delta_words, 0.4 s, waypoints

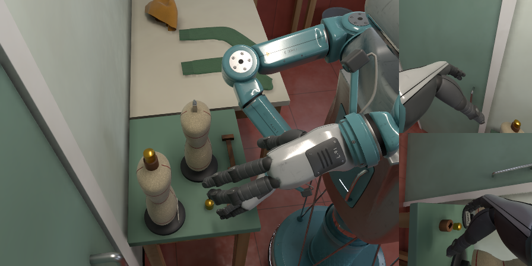R 68 897 470, -43 84 33, -71 -9 -69, 96, tips 15 -12 123, 24 106 124, 7 106 125. L 40 409 271, -64 67 38, 65 21 73, 96, tips 15 12 123, 21 -106 124, 4 -106 125. Base. Camera 967, -3 78 62, 100 4 0

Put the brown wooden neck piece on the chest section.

R right 10 down 15 near 8 ccw 3 tipleft 1t500500500i500501499m500500500 L right 0 B500500500
